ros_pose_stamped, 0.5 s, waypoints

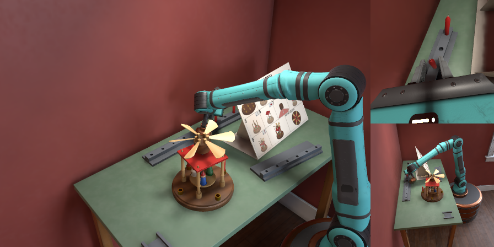R 772 -4 75, 31 -66 -68, -91 -42 0, 32. Camera -178 1022 961, 63 -55 -56, -68 -74 -4
pose: {position: {x: 0.7721, y: -0.0041, z: 0.0747}, orientation: {x: 0.775, y: -0.492, z: 0.335, w: 0.214}}
gripper: {position: 0.0320}

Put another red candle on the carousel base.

pose: {position: {x: 0.7723, y: -0.0040, z: 0.0746}, orientation: {x: 0.775, y: -0.492, z: 0.335, w: 0.214}}
gripper: {position: 0.0100}
